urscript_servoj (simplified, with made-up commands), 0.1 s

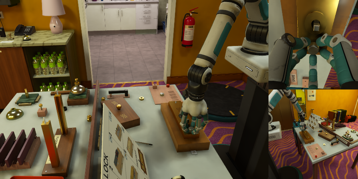R joints -35 42 104 0 33 -96, 487 307 83, 0 0 -100, -66 75 0, 29, tips 0 -22 146, 22 -7 146, 13 19 146, -14 18 147, -22 -7 147. Torso joints 775. Base. Camera 808 1014 662, -9 -88 -47, -99 11 -1
servoj([-0.6192, 0.7402, 1.8149, 0.0056, 0.5823, -1.6758])
rq_move(207)
set_thumb([0.000, -0.022, 0.146])
set_index([0.022, -0.007, 0.146])
set_middle([0.013, 0.019, 0.146])
set_ring([-0.014, 0.018, 0.147])
set_little([-0.022, -0.007, 0.147])
set_torso([0.775])
set_base([0.000, 0.000, 0.0000])

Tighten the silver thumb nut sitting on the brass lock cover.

servoj([-0.6180, 0.7407, 1.8144, 0.0057, 0.5849, -2.1394])
set_thumb([0.000, -0.023, 0.146])
set_index([0.021, -0.007, 0.146])
set_middle([0.014, 0.019, 0.146])
set_base([0.000, 0.000, -0.0001])
